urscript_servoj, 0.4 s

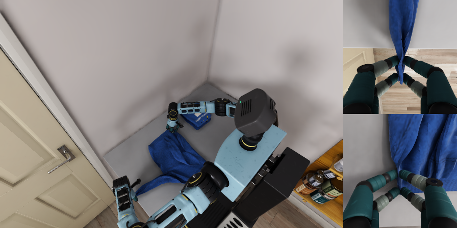R joints 62 10 -76 54 64 -80 -48, 553 -65 31, 0 3 -100, -1 100 3, 0, tips 18 -10 129, 19 6 127, -19 8 129, -19 -8 128. L joints 32 87 -60 106 79 -64 20, 370 443 52, 0 0 -100, -100 0 0, 1, tips 18 11 129, 19 -7 128, -19 -8 129, -19 8 129. Torso joints 746. Base. Camera -25 480 1146, 48 -44 -76, -69 -72 -2
servoj([1.0839, 0.1775, -1.3193, 0.9490, 1.1141, -1.3953, -0.8393]) # right
rq_move(255) # right
set_thumb([0.018, -0.010, 0.129]) # right
set_index([0.019, 0.006, 0.127]) # right
set_middle([-0.019, 0.008, 0.129]) # right
set_ring([-0.019, -0.008, 0.128]) # right
servoj([0.5586, 1.5247, -1.0397, 1.8469, 1.3839, -1.1154, 0.3539]) # left
rq_move(252) # left
set_thumb([0.018, 0.011, 0.129]) # left
set_index([0.019, -0.007, 0.128]) # left
set_middle([-0.019, -0.008, 0.129]) # left
set_ring([-0.019, 0.008, 0.129]) # left
set_torso([0.746])
set_base([0.000, 0.000, 0.0000])

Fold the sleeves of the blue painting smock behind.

servoj([1.1468, -0.0135, -1.3955, 0.7506, 1.0422, -1.4874, -0.8023]) # right
set_thumb([0.018, 0.005, 0.121]) # right
set_index([0.019, -0.016, 0.114]) # right
set_middle([-0.019, -0.018, 0.112]) # right
set_ring([-0.019, 0.017, 0.113]) # right
servoj([0.5586, 1.5251, -1.0396, 1.8471, 1.3847, -1.1151, 0.3549]) # left
rq_move(255) # left
set_thumb([0.018, -0.007, 0.120]) # left
set_index([0.019, 0.018, 0.113]) # left
set_middle([-0.019, 0.017, 0.113]) # left
set_ring([-0.019, -0.017, 0.113]) # left
